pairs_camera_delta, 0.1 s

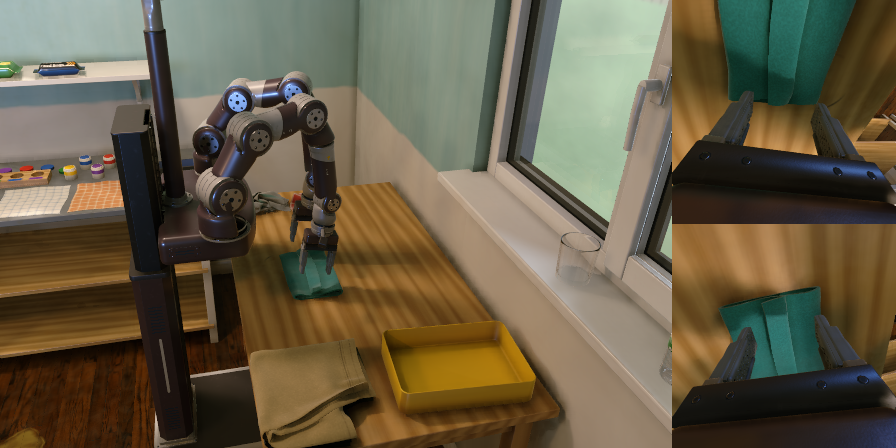R -61 133 1787, -17 90 40, -96 -5 -28, 70. L -102 42 1953, -19 86 48, -96 -5 -29, 70. Base. Camera 1074, 1 -87 -49

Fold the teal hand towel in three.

R: position x=+3 y=-2 z=+0 rotation rx=+0.0 ry=+0.1 rz=-0.2 | L: position x=+4 y=-2 z=+0 rotation rx=+0.1 ry=+0.1 rz=-0.1 | base forward=+0 left=+0 turn_left=+0.0
